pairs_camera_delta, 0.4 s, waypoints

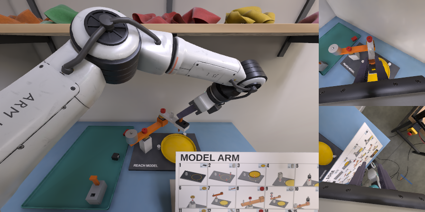R 368 140 166, 0 85 53, 52 45 -73, 40. L 101 36 466, -43 42 80, 73 -36 58, 21. Base. Camera 530, 0 -84 -54

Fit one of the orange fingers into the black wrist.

R: position x=+0 y=+0 z=+0 | L: position x=+0 y=+20 z=+12 rotation rx=+0.0 ry=+0.1 rz=+0.0 grip=-21
